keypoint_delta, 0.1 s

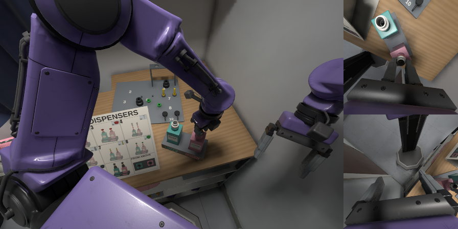R 274 389 135, -22 88 -42, -89 0 46, 94. L 112 511 301, -4 100 7, 84 0 54, 26. Base. Head 28 54. Camera 700, 0 81 59, 100 0 0

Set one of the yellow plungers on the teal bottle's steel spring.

R500500500 L498488506500500500500500501 B500500500
